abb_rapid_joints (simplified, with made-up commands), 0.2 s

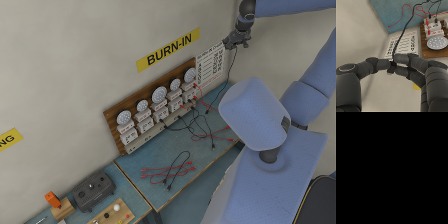R joints 19 129 -20 127 -66 -5 69, 505 -751 648, 33 -47 -82, 65 74 -17, 7, tips 0 -15 159, 15 12 159, -15 17 162. Torso joints 920. Base. Camera 8 395 1424, 47 -50 -73, -78 -61 -8
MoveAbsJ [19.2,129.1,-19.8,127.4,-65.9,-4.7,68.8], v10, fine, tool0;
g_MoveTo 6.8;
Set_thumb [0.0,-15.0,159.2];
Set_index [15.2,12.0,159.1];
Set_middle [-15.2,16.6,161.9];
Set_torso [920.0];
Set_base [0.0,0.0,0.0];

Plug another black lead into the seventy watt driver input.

g_MoveTo 0.0;
Set_thumb [0.0,-3.9,152.2];
Set_index [15.2,6.6,156.0];
Set_middle [-15.2,2.6,155.8];
Set_base [0.1,-0.1,0.0];
